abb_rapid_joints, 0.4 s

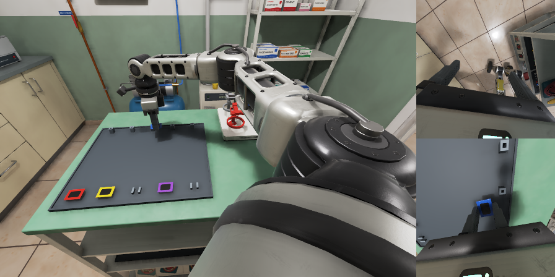R joints 93 48 -100 63 95 -83 -35, 549 -379 926, 1 0 -100, 76 -65 1, 30. L joints -30 124 33 98 118 -84 25, 421 358 1069, 0 0 -100, 0 -100 0, 110. Torso joints 403. Base. Head -55 40. Camera 89 -70 1286, 44 -63 -64, -82 -57 0
T_ROB_R: MoveAbsJ [92.6,48.0,-99.7,62.6,95.1,-83.3,-35.1], vmax, fine, tool0;
T_ROB_R: g_MoveTo 29.9;
T_ROB_L: MoveAbsJ [-30.4,123.6,32.9,98.5,118.1,-84.0,25.0], vmax, fine, tool0;
T_ROB_L: g_MoveTo 110.0;
Set_torso [402.8];
Set_base [0.0,0.0,0.0];
Set_head [-54.9,39.8];

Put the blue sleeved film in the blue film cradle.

T_ROB_R: MoveAbsJ [96.4,63.9,-98.0,74.3,92.1,-86.0,-37.2], vmax, fine, tool0;
T_ROB_R: g_MoveTo 20.0;
T_ROB_L: MoveAbsJ [-30.4,123.6,32.9,98.5,118.0,-83.9,25.0], vmax, fine, tool0;
